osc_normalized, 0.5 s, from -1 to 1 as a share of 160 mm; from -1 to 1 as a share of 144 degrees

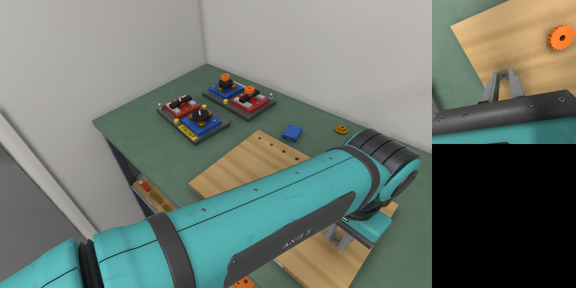R 670 -45 49, 0 0 -100, -5 100 0, 20. Camera 359 -126 560, 38 63 -68, 81 -58 -8

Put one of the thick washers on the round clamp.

[0.017, 0.667, 0.194, 0.000, 0.000, 0.000, 1.00]
